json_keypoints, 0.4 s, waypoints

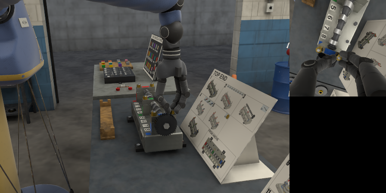R 748 -481 182, 1 0 -100, 93 38 1, 6, tips 0 -15 176, 15 14 177, -15 13 177. Base. Camera 561 -1335 513, 10 94 -31, 99 -11 -2
{"arm": {"points": [746.5, -480.6, 301.6, 736.0, -485.5, 181.5, 759.8, -475.8, 181.8], "thumb": [0.0, -14.5, 175.8], "index": [15.2, 14.1, 177.3], "middle": [-15.2, 13.3, 177.2]}, "base": [0.0, 0.0, 0.000]}

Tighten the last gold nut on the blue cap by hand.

{"arm": {"points": [746.8, -477.2, 301.0, 738.9, -473.4, 180.9, 757.5, -481.0, 181.1], "thumb": [0.0, -7.5, 172.8], "index": [15.2, 10.4, 176.3], "middle": [-15.2, 11.6, 176.3]}}
